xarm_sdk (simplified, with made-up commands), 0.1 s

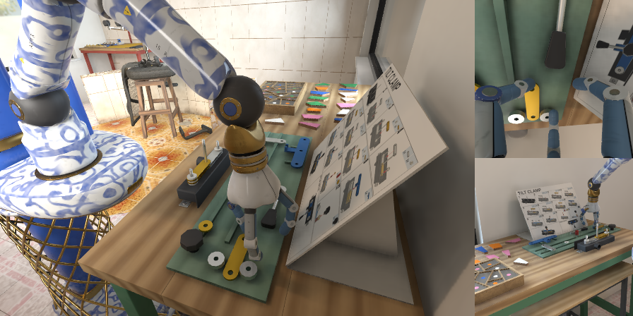R 614 -53 882, 16 -7 -99, 90 -40 17, 67, tips 0 -41 144, 36 21 144, -36 21 144. Base. Camera 704 -356 1246, -34 79 -52, 93 36 -6
arm.set_servo_cartesian([613.7, -52.6, 881.5, 170.1, 0.2, 66.3])
arm.set_gripper_position(403)
arm.move_thumb(0.0, -41.3, 143.5)
arm.move_index(36.2, 21.1, 143.7)
arm.move_middle(-36.4, 20.5, 143.9)
base.move(0.0, 0.0, 0.0)

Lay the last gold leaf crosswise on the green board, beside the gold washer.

arm.set_servo_cartesian([610.5, -56.4, 894.2, 171.5, 0.6, 74.3])
arm.set_gripper_position(283)
arm.move_thumb(0.0, -29.3, 132.5)
arm.move_index(25.2, 15.1, 132.7)
arm.move_middle(-25.4, 14.5, 132.9)
base.move(0.1, -0.1, 0.0)
